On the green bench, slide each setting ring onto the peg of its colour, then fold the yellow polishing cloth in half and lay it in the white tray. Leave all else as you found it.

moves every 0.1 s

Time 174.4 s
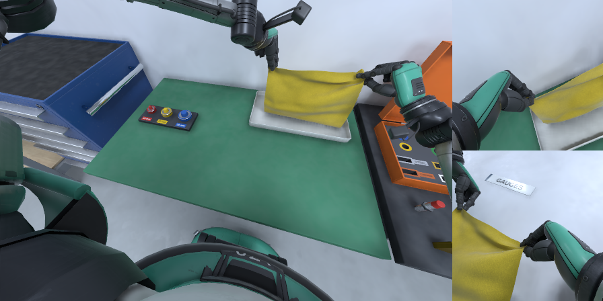C557 R601564353470542586486409540000t515547623i525553626m505537620r490543556l478542551e604581223 L537561371535592515474525407000t515460625i523452625m505453626r490457556l478458551e440499305 E516549

R510479524502500500500 L509474524502500499500e513497500
R509479524 L510474524503500499500e515499501
R509479524501501501500 L510474524503500499500e516500501
R509480523501501501500 L509475523503500499500e517502502
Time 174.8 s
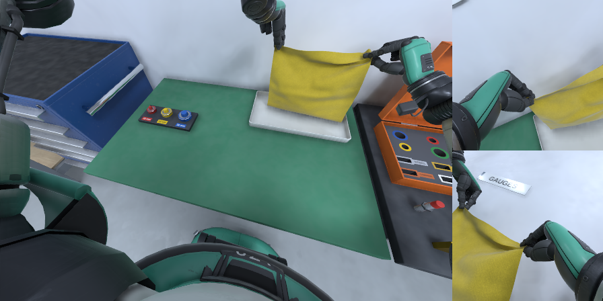C557 R605555364470540586487408538000t515547623i525553626m505537620r490543556l478542551e605575236 L541550382536592518474528408000t515460625i523452625m505453626r490457556l478458551e446499305 E516549

R509480522502501500500 L509475523503500499500e517504502
R508482520502500500500 L509477520e517503500
R507484518 L507481517502500499500
R506488514501500500500 L506484514503500499500
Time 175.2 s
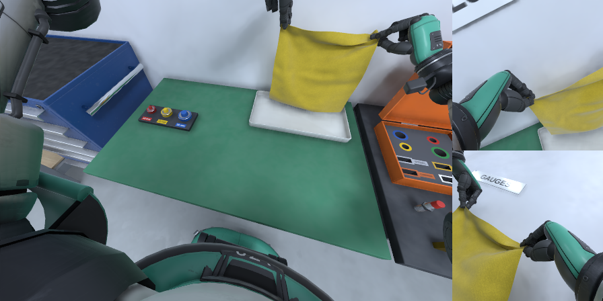C557 R608548372469538587488408536000t515547623i525553626m505537620r490543556l478542551e603569247 L544541390537591520474531408000t515460625i523452625m505453626r490457556l478458551e453500306 E516549

R505490511501501500500 L504487511
R503493507501501501500 L503491507502500500500
R501495504 L502494505502500500500
R501497502501500500500
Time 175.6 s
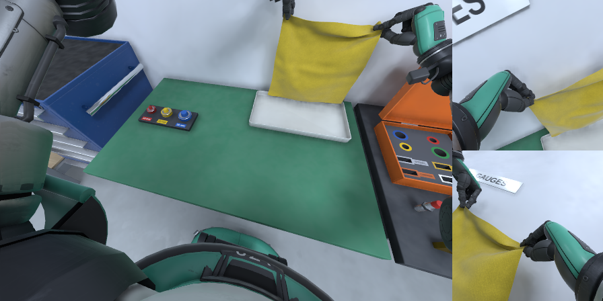C557 R610544377470537588489407535000t515547623i525553626m505537620r490543556l478542551e602566251 L546536395537590523474534409000t515460625i523452625m505453626r490457556l478458551e457501306 E516549

hold
hold
L500499500
hold
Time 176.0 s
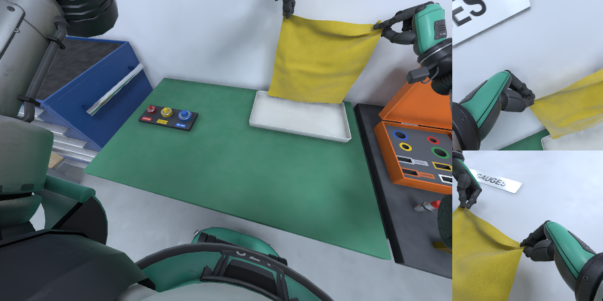C557 R610544377470536588488407534000t515547623i525553626m505537620r490543556l478542551e602566252 L546536395537590523474534410000t515460625i523452625m505453626r490457556l478458551e457502306 E516549

hold
hold
hold
hold
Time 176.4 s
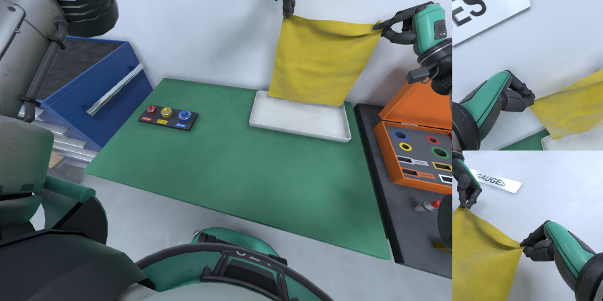C557 R610544377470536588488407534000t515547623i525553626m505537620r490543556l478542551e602566252 L546536395537590523474534409000t515460625i523452625m505453626r490457556l478458551e457502306 E516549

hold
hold
hold
hold
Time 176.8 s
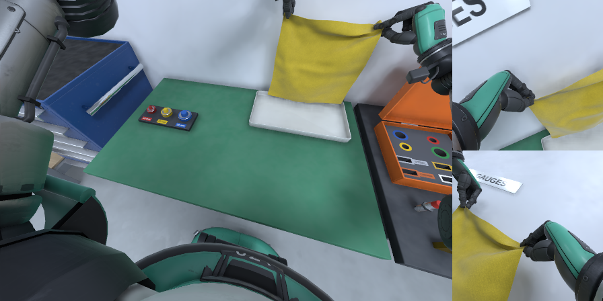C557 R610544377470536588488407534000t515547623i525553626m505537620r490543556l478542551e602566252 L546536395537590523474534409000t515460625i523452625m505453626r490457556l478458551e457502306 E516549

hold
hold
hold
hold
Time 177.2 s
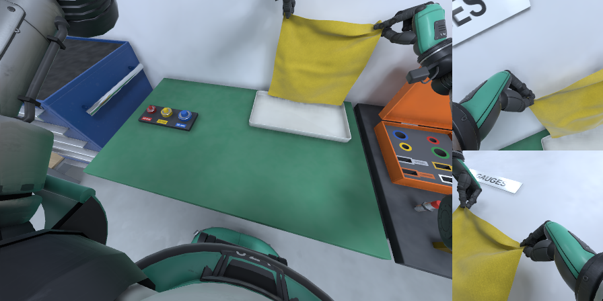C557 R610544377470536588488407534000t515547623i525553626m505537620r490543556l478542551e602566252 L546536395537590523474534409000t515460625i523452625m505453626r490457556l478458551e457502306 E516549

hold
hold
hold
hold
hold
